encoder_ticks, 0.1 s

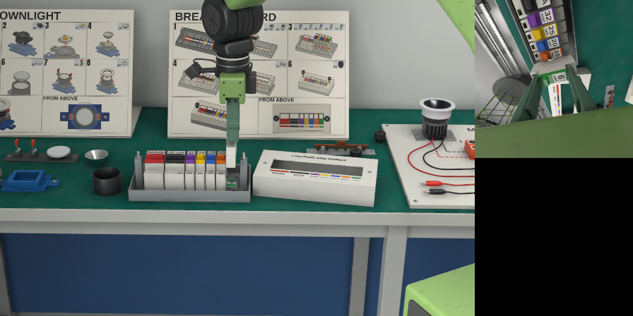R joints -8 48 104 -1 28 -53, 855 116 112, 0 -1 -100, 88 -47 0, 44. Torso joints 736. Base. Camera -427 755 744, 81 -41 -43, -45 -89 0
1953,2595,3226,2040,2371,1448,44,736,0,0,2048

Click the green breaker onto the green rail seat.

1953,2615,3228,2041,2349,1447,33,736,0,0,2048
